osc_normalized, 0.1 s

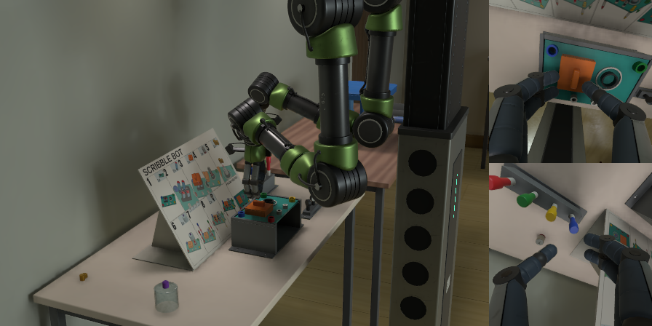R 484 -247 926, 11 8 -99, -60 80 0, 35, tips 0 -27 146, 12 25 147, -12 25 146. L 342 19 916, 0 3 -100, 9 -100 -3, 29, tips 0 24 145, 12 -23 146, -12 -23 146. Base. Camera -384 1571 1579, 42 -85 -32, -90 -43 -2

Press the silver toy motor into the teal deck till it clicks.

[0.113, -0.037, -0.071, -0.021, 0.016, 0.088, 0.45, 0.000, 0.000, 0.000, 0.000, 0.000, 0.000, 0.000, 0.000, 0.000, 0.032, 0.085, 0.037, -0.007, 0.000, 0.109, 0.53, 0.000, 0.000, 0.000, 0.000, 0.000, 0.000, 0.000, 0.000, 0.000, 0.000, 0.000, 0.000]
